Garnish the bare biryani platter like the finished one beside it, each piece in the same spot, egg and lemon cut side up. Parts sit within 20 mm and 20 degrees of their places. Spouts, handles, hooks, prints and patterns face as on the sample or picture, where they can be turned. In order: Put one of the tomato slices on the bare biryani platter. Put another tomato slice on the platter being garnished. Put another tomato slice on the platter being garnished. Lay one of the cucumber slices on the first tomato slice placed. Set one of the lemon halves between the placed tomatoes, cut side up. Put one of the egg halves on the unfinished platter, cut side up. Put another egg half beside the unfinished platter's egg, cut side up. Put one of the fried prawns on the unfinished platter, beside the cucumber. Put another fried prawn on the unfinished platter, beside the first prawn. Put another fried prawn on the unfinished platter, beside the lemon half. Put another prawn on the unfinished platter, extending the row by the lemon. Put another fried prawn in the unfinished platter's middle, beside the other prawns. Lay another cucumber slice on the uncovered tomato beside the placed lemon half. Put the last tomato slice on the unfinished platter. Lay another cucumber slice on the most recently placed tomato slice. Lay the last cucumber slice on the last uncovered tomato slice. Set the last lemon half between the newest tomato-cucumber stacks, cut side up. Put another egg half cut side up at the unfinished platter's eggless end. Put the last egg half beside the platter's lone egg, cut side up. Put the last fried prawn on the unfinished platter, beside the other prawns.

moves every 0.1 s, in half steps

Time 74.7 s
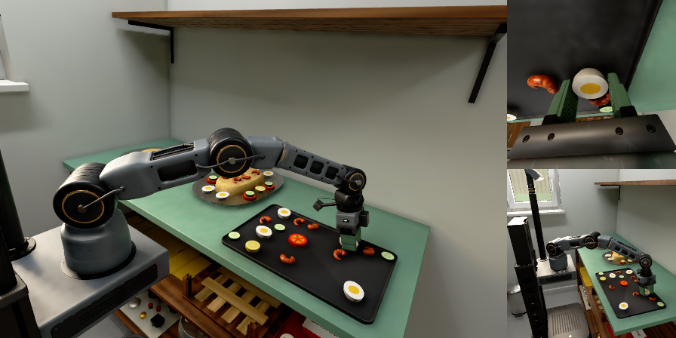C521 R581614419522597487552500585042e490547405

hold
R500500500500500500497
hold
hold
R500500500500500500496
R500500500500500500509
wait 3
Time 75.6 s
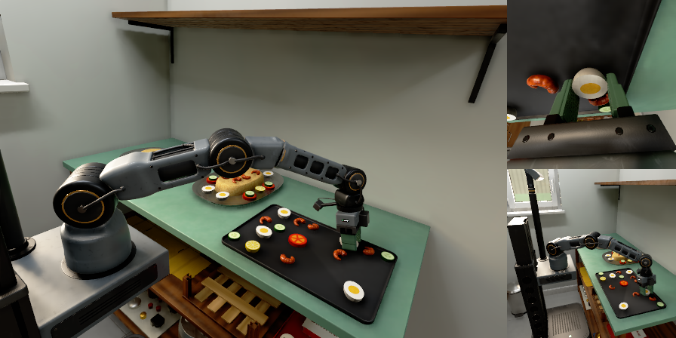C521 R581614419522597487552500585041e490547405

hold
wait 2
R500482500
R496460502
R486434513
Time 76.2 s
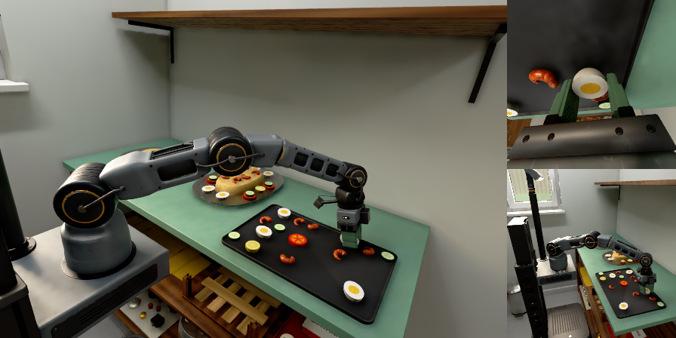C521 R581610419522597487552500585042e489545405

R468422527
R444426548498502501500
R423444564
R409468576
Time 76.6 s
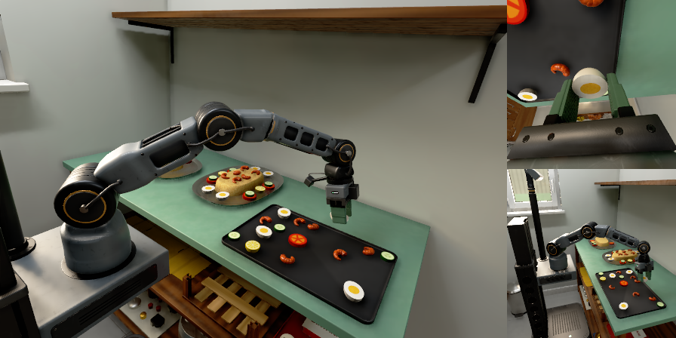C521 R572597426522597486553500585042e481530409

R403484579500502500500
R404494581
R404498581501502502500
R404500581501502502500
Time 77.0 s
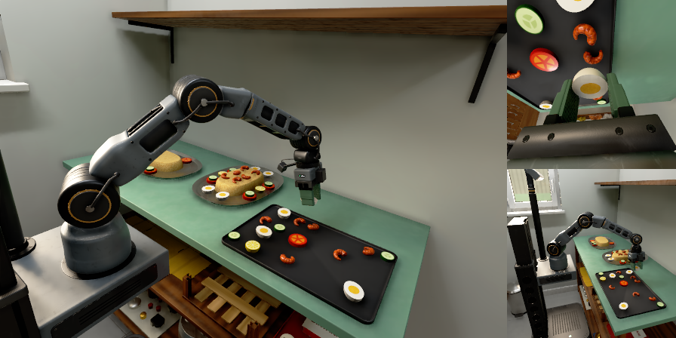C521 R553594442522596486554500584042e468518414

R404500581
R404500581500502500500
R404500581
R406500580501502502500
